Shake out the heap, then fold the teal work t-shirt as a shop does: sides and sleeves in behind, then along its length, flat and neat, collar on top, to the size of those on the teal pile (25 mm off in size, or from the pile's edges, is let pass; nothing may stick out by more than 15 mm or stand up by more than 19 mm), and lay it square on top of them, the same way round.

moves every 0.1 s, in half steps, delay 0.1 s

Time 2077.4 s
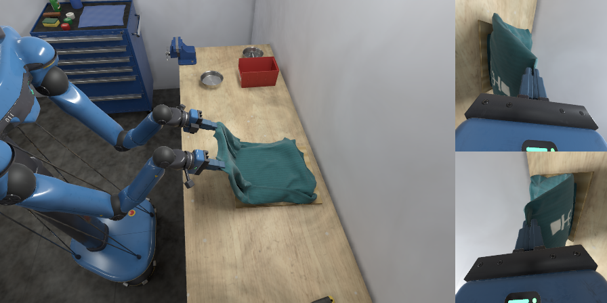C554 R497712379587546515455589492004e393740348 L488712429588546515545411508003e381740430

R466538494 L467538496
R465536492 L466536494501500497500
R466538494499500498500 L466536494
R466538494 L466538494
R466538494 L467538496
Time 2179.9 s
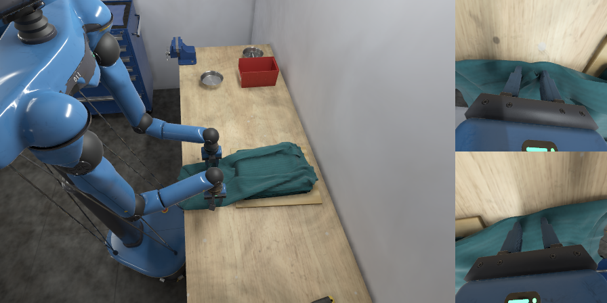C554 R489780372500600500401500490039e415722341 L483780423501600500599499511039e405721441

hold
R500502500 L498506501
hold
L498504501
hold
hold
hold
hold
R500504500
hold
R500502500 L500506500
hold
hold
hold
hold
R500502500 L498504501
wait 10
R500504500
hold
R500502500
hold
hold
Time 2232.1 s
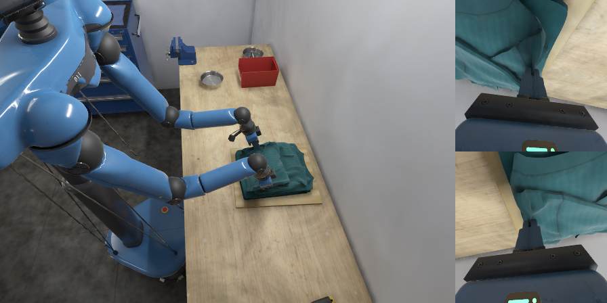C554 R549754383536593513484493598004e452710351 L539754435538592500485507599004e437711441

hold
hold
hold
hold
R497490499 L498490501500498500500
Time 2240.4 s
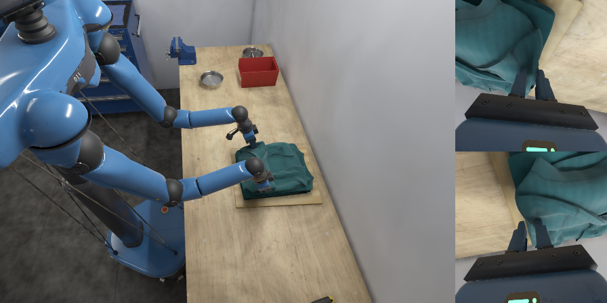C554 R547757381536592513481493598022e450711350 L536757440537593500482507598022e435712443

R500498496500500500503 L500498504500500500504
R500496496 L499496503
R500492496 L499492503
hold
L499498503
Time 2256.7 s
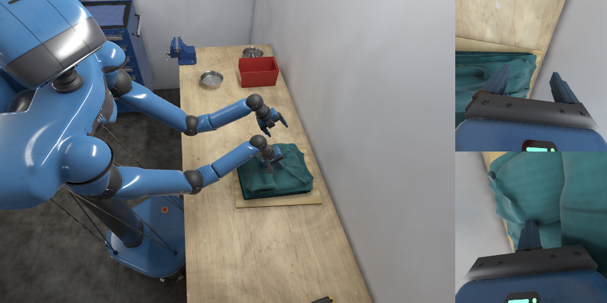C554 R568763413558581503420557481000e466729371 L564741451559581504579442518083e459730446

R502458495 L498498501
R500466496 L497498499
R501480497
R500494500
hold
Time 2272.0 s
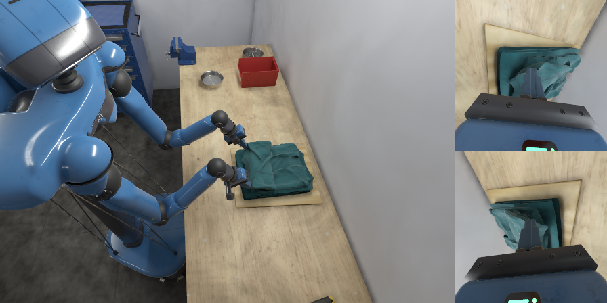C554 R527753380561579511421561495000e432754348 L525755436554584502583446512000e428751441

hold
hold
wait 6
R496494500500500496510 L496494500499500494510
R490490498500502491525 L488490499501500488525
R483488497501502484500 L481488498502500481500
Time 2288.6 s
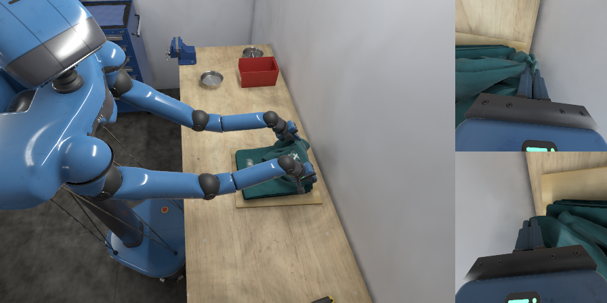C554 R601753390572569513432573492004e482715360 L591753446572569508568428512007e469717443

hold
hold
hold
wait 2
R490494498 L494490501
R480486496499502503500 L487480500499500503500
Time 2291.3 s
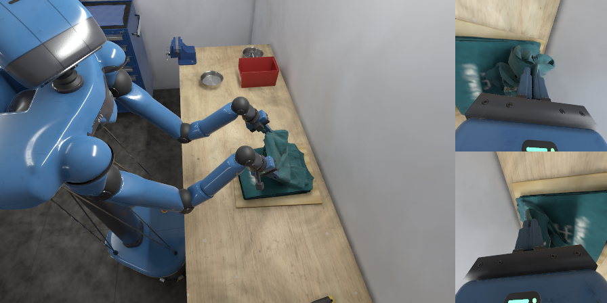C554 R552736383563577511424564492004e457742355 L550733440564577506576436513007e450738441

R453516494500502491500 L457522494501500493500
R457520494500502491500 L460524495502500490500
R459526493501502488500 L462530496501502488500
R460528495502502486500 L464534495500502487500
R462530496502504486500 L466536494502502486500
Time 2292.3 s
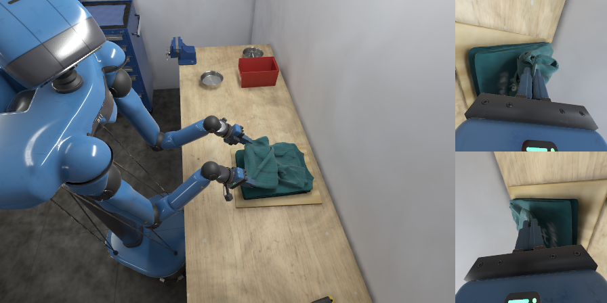C554 R530750380579561510439579496004e423757345 L529750437579561506560421509007e415755442

R493508499 L493512499
L497504499
hold
hold
hold
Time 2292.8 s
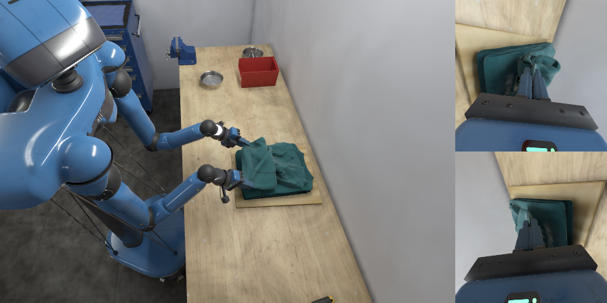C554 R529752380580559510441581496004e419757343 L528753437581558506558419509007e410756442

hold
hold
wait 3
R492498497501502497500 L493506499501500497500
R482498495 L483514497
R479496494500500496500 L479518497500498496500
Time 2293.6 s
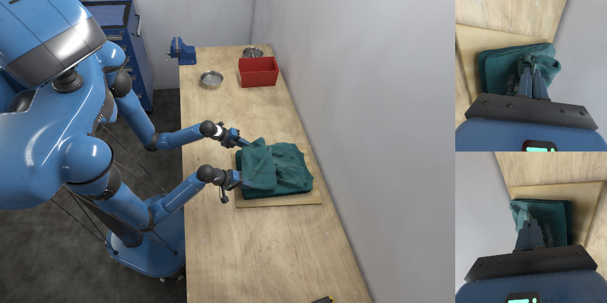C554 R528752380581558510442581497004e419757343 L527754437581558507557418509007e409757442

R482496495502500495500 L480516496500498496503
R488498497 L488510497501500497500
L496504500502500499512
L498502501500500500500
hold
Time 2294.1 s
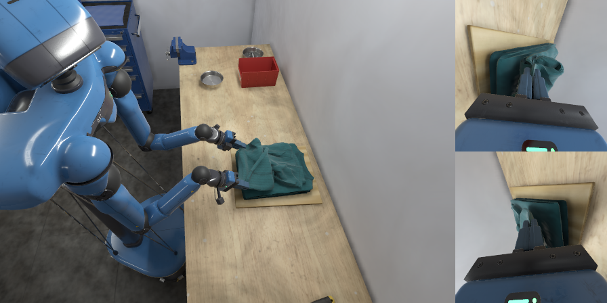C554 R524751379582556511444583498004e414758340 L523757436583556508555417509013e403758443

hold
hold
L500498500
hold
hold
hold
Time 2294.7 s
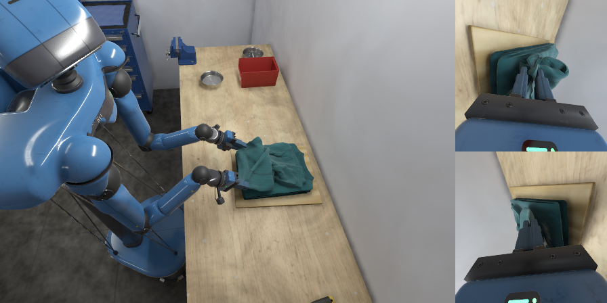C554 R524752379582556510444583498004e414758341 L523757436583556507555417509019e403758443

hold
hold
R500500500
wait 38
L500500500500500500509
hold
L498498501
hold
hold
hold
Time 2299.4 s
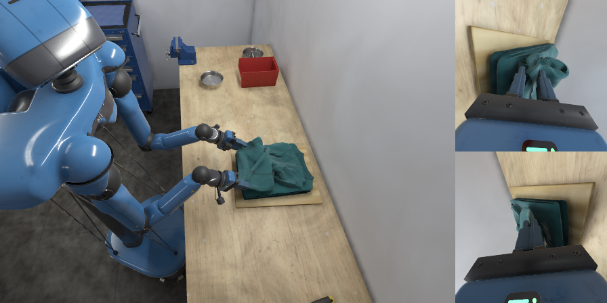C554 R524752379582556510444583498004e414758341 L523757436583556507555417509028e402758443

L499500498500500500506
R496498500 L495500498
R491496500 L493498499500500500505
R491496500 L491496500
R490496498 L488496499500500500503
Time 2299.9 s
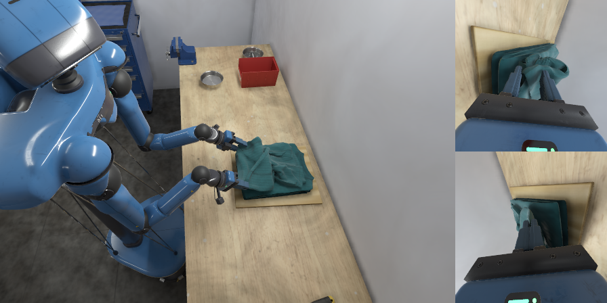C554 R524751379582556510444583498004e414758340 L522757436583556507555417509039e402758443

R486494498 L481494498
R481494498 L476490496501500497503
R479492497 L471488496
R479492497 L471488496501500497504
R479492499 L472488498
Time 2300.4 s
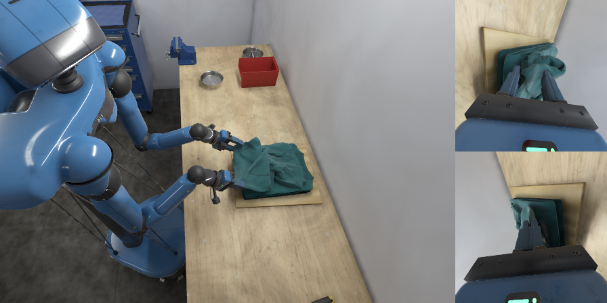C554 R519750378582556511444583498004e411758339 L517755436583555507554416509045e397758443

R479492499 L472488498499500498500
R479494499 L474488497499500498500
R481494498 L474490497501500497500
R488496497 L483492497
L495498498500500500503
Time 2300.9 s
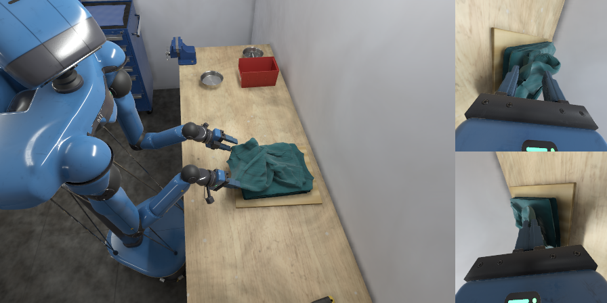C554 R514748378582556510444583498004e408758337 L509752435584553508553415509049e390758445

hold
hold
hold
hold
L498498501
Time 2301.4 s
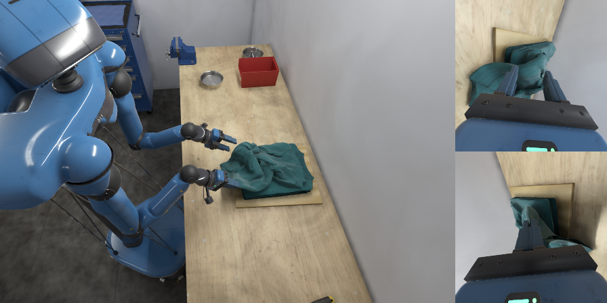C554 R513748378582556510444583498004e407758337 L509752435584553508553415509052e390758445

hold
hold
hold
hold
hold
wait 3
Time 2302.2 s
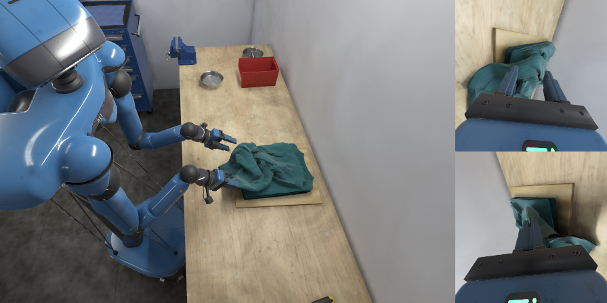C554 R513748378582556510444583498004e407758337 L508752435584553508553415509052e390758445

hold
L500498500
R500500500 L500492500
Re493488495 L500486500e500488500
Re488478493 L500482500e498478501
Re484472490 L500478500e496472502
R498502501e484472490 L498472501e498472501
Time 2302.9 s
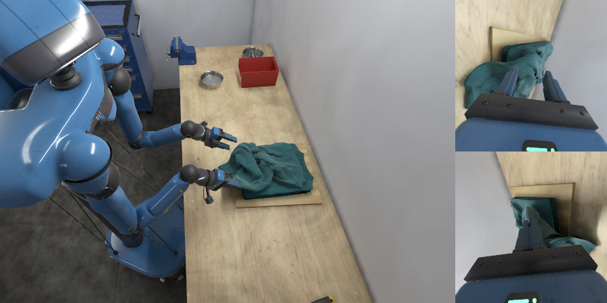C554 R513748378582556510444583498004e406756336 L509748435584553508553415509052e390756445

Re484468490 L500468500e498468501
Re484464490 L500466500e498464501
Re481460489 L500462500e498462501
Re484458490 L500460500e498460501
Re484458490 L499458498e500458500
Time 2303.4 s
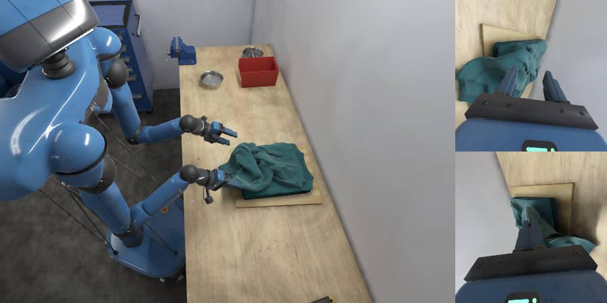C554 R513748378582556510444583498004e402746334 L508739435584553508553415509052e390746445

Re485458492 L499456498e500460500
Re488458493 L500456500e500460500
Re488458495 L500458500e500460500
Re490458494 L500460500e498460501
Re491458495 L500462500e498460501
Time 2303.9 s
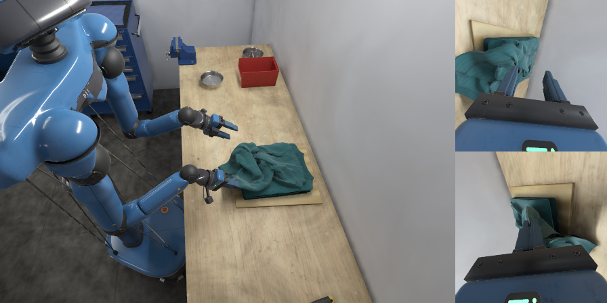C554 R513748378582556510444583498004e399734331 L508727435584553508552415509052e390735445

Re493460495 L500464500e496462502
Re494466496 L498468501e498466501
Re496472497 L498472501e498472501
R499498498e496476497 L500476500e500476500
Re497480499 L502480499e500480500
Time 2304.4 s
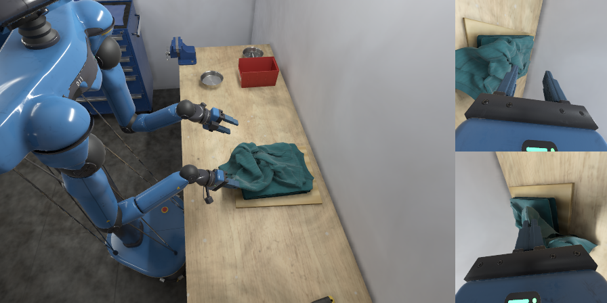C554 R513748378582556510444583498004e397724331 L508718435584553508553415509052e390725445

L500484500e500486500
L500490500e500492500
hold
hold
L496504500498500505503
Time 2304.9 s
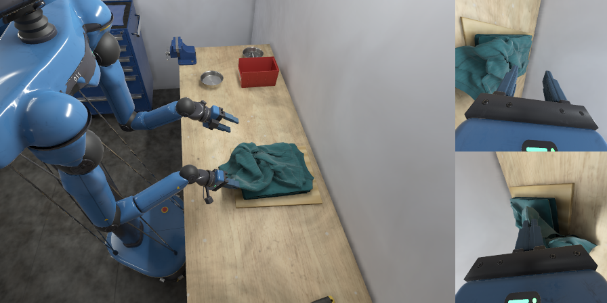C554 R513748378582556510444583498004e397721330 L508716435584553508553415509052e390722445

L492512497497500512507
L488520497496502520500
L484526494495502527511
L482526495496502529500
L482526495496502529505
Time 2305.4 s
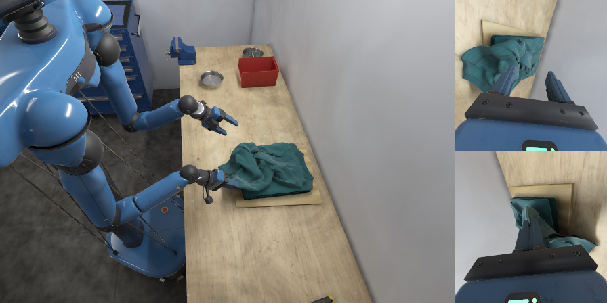C554 R513748378582556510444583498004e397721330 L505720434574567505566426511063e393722444

L482526495494502529500
L482526495494502529505
L479526494496502529500
L479524494496502529500
L485518496496500524500
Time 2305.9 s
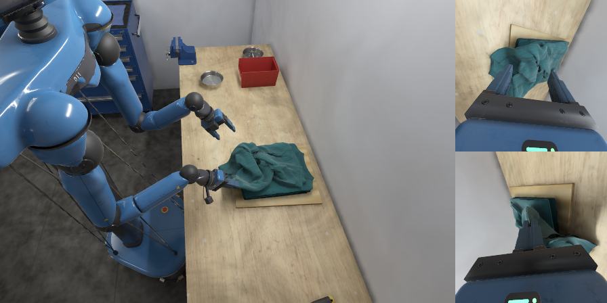C554 R513748378582556510444583498004e397721330 L500728433554584500584447512073e401722443

L490514498497500517500
L495506498
L497502499499500503503
hold
hold
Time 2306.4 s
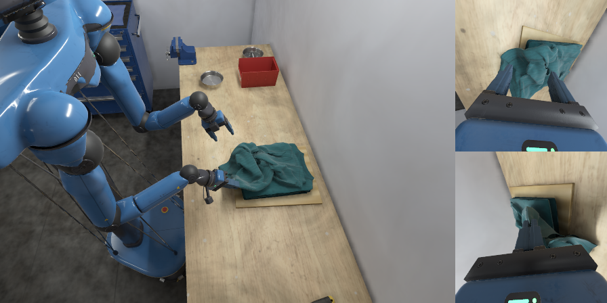C554 R513748378582556510444583498004e397721330 L498731432544590498589456513073e405721442

hold
hold
hold
hold
L496512493499500503496
L495526485501500506491
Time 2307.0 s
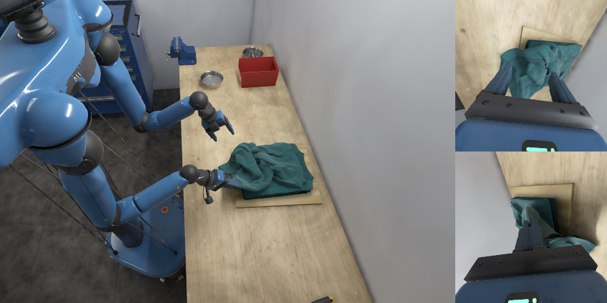C554 R513748378582556510444583498004e397721330 L498731432544590498589456513076e406721442

L492542479501502511500
L490554474500502513486
L489558472499500516500
L490560476499500516493
L494560478499502516500
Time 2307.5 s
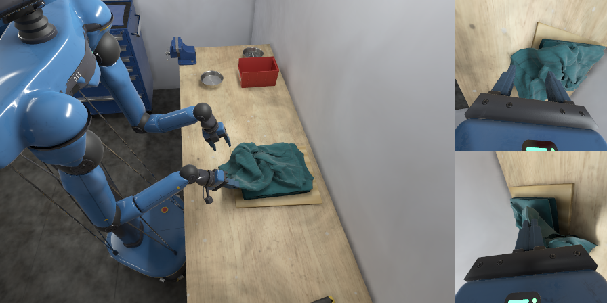C554 R513748378582556510444583498004e397721330 L496744425533594498594467512057e405721442

L495560480501502515500
L496560482499502516500
L497560484500500518496
L497562486501500520500
L497562488500502518500
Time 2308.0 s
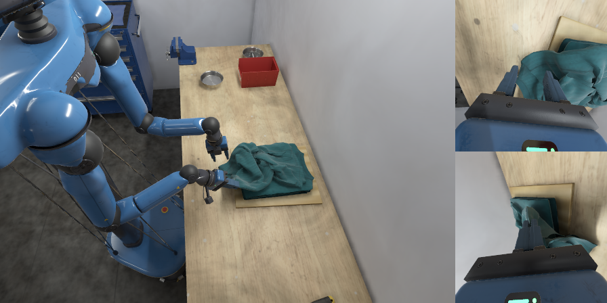C554 R513748378582556510444583498004e397721330 L495764420515599498598485511053e410720440

L496560493498502514500
L496560497500500509500
L500548500500500504500
L500534500
L500516500
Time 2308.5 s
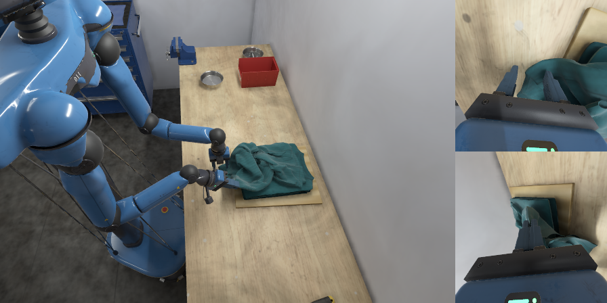C554 R513748378582556510444583498004e397721330 L494777419507600498599493510053e413720439

L498504501
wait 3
L500500500
L500502500
hold
L500500500500500500489
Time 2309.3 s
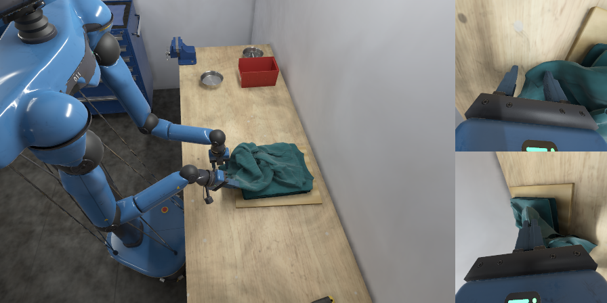C554 R513748378582556510444583498004e397721330 L494779419507600497599493510053e412720439

hold
hold
hold
hold
hold
L499502498500500500489
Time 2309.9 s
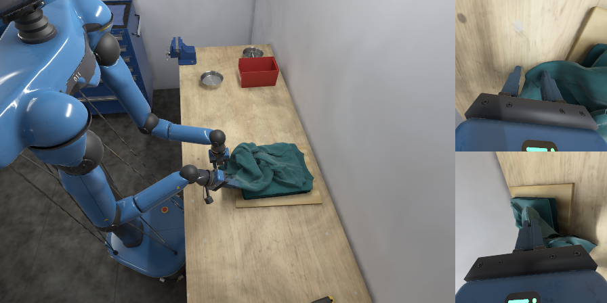C554 R513748378582556510444583498004e397721330 L494779419507600497599493510042e412720439

hold
L500500500500500500490
hold
L500502500
hold
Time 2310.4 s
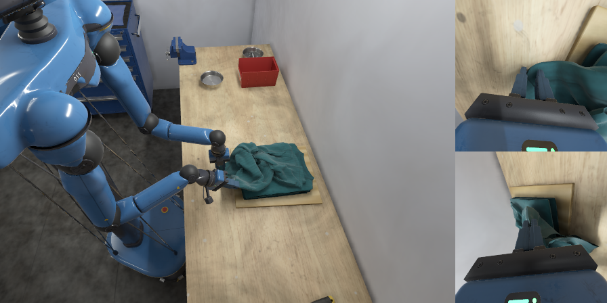C554 R513748378582556510444583498004e397721330 L494779419507600497599493510021e413720439

L500500500500500500490
L500500500
L500502500500500500497
L500504500
L498504501
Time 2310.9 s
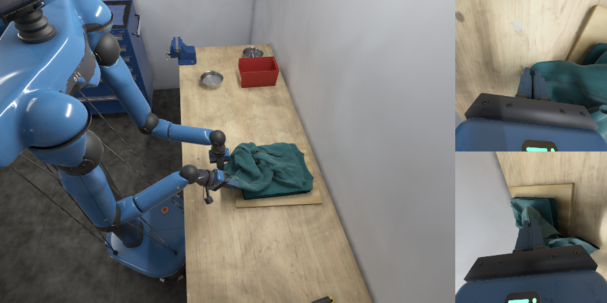C554 R513748378582556510444583498004e397721330 L495780419507600497599493510008e413720439

hold
hold
hold
hold
hold
hold
hold
L498504501
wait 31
L498502501
hold
L498504501
hold
L498504501
hold
hold
hold
hold
hold
hold
hold
hold
hold
hold
hold
R495502498498500505500 L497494504501500497500
R489506496497498512500 L494484505501498493500
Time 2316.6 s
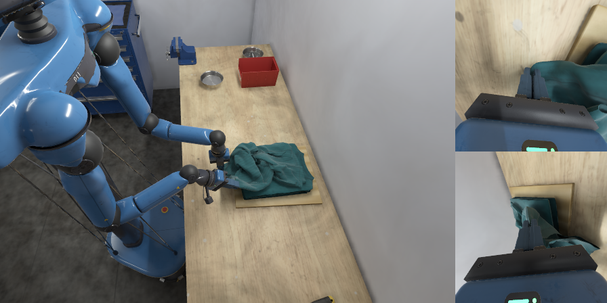C554 R513748378582556510444582498004e397721330 L495779419508600497599492510007e413720439

R484508494497498521500 L492470506502498490495
R478510491497498526500 L493460508501500488500
R473510491496498529500 L492456511501500484500
R473512491496498529500 L490456512502498481500
R471512490498500528500 L490456512502498481500
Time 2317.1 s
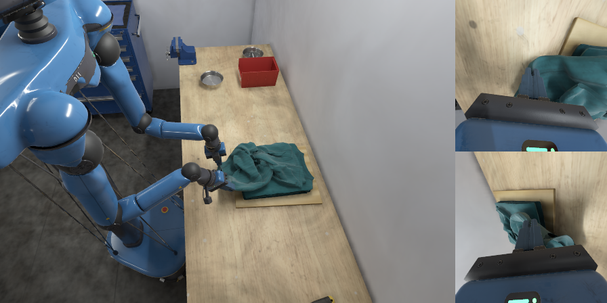C554 R508751376568573510427568494004e398721332 L492770421520598499597480511004e405721441

R469512491497500526500 L491458513502500481500
R469512491497500526500 L488458512504500480500
R468512489497500526500 L488460512504500480500
R473510491497500521500 L490468512501500484500
R481506494499498516500 L491476509501500488500
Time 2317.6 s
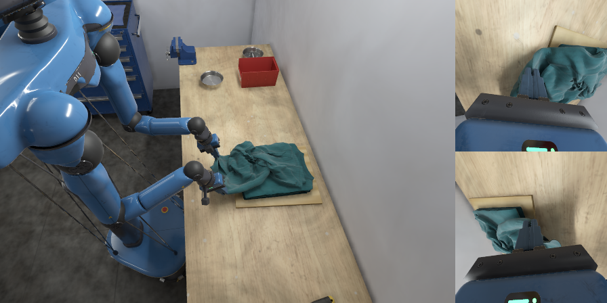C554 R499754373548587508413549492004e401722334 L490758425537593501592463511004e393722444

R489504496 L495486504
R497500499499500503500
R500500500
hold
hold
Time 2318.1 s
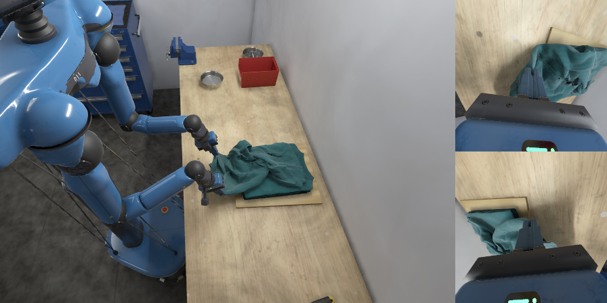C554 R497755372544590508411544491004e402722334 L489756426540592502591460511004e390722445

L500500500499500498500
R495500498499500503500 L496500500500500500500
R485500496500500504500 L488498499499500503500
R475500494500500509500 L481498498499500507500
R465502492500500513500 L472498498500500509500
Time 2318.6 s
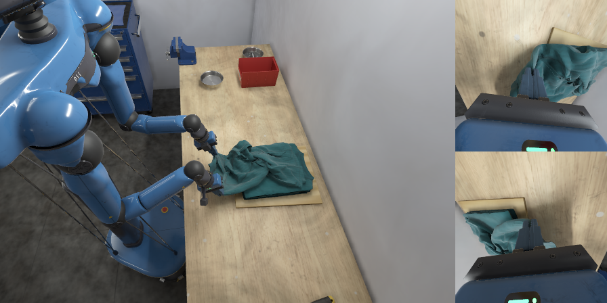C554 R495755372541591508410542491004e401722334 L487756425539592501591461511004e389722445

R461502492498500514500 L468498498498500510500
R458502492498500514500 L465498497499500512500
R458502492499500516500 L463498498499500512500
R458502492499500516500 L463500498499500512500
R458502492498500514500 L464502495499500512500
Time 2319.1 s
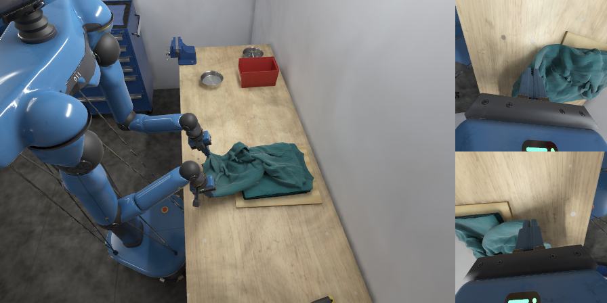C554 R483756369528596506405528491004e397721332 L477756425528596500595472512004e386722446

R459502493498500514500 L464502495498502510500
R461504492499500512500 L462504494498502510500
R461506492499500512500 L460506495499500512500
R459508493499500512500 L459508493499500512500
R461508492498500510500 L459510493498500510500
